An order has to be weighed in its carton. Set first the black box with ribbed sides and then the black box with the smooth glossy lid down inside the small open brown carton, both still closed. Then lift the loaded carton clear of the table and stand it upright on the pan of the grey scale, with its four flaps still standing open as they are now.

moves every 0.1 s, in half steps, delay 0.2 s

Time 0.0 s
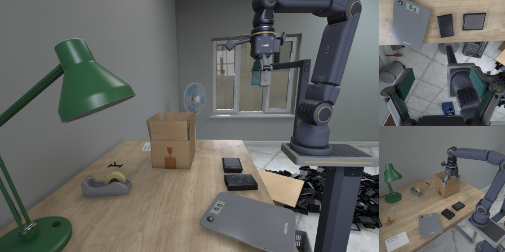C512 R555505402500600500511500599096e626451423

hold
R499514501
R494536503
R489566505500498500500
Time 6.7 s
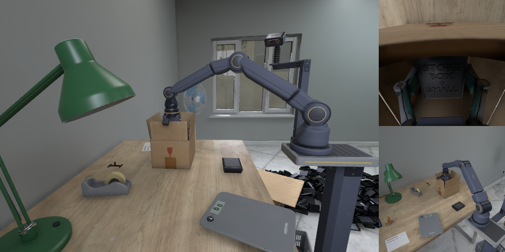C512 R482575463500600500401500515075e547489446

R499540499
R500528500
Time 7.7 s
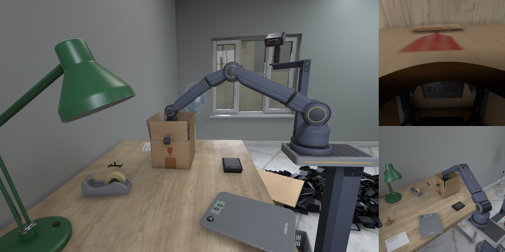C512 R482590463500600500401500515086e544494447

hold
R500476500
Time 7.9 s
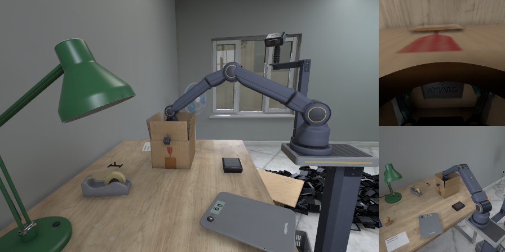C512 R482590463500600500401500515088e544494447

R500450500
R500418500e519460488
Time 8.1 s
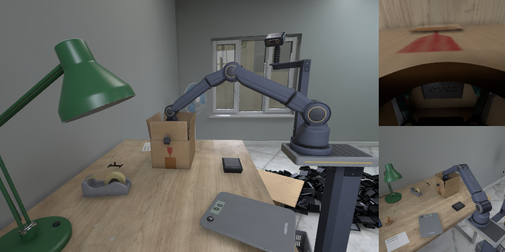C512 R482588463500600500401500515088e545493447

R500394500e524454485
R500382500e527456488
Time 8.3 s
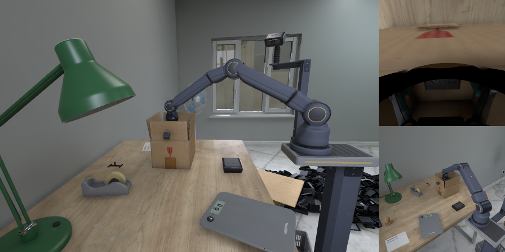C512 R482579463500600500401500515088e547489446

R500380500500500500508e524462491
R500380500e521470491
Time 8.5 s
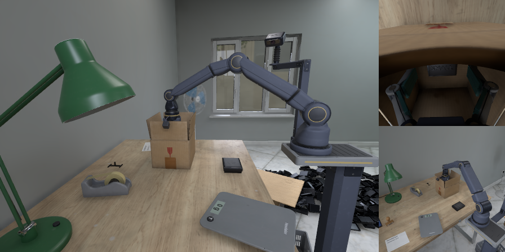C512 R482566463500600500401500515088e550484445

R500380500
R509382497499498499500
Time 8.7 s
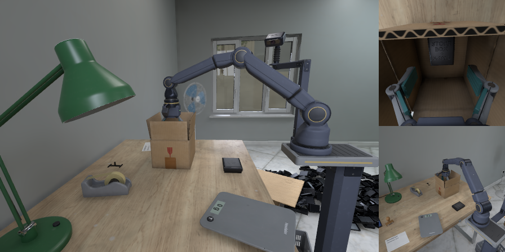C512 R482553463499600501401499515088e553480444

R523392492
R557424482
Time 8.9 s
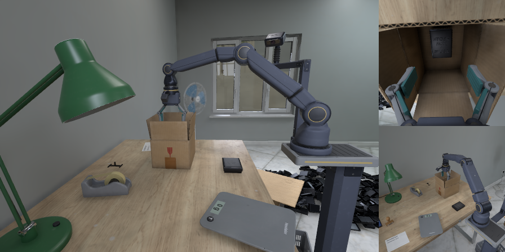C512 R483540463500600500401500515094e555477443

R590458473500498500500
R607484468
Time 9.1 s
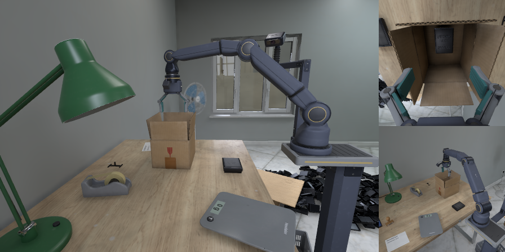C512 R488531461500600500401500514096e560471441

R614498466
R616508465500498497500
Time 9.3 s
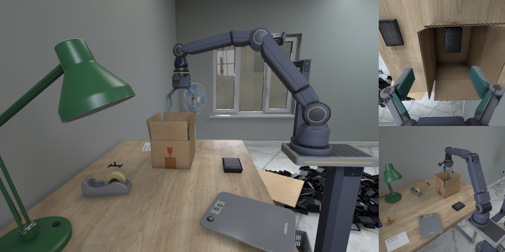C512 R500528458499600500401499514096e572462438

R611522466
R598550470499498499500
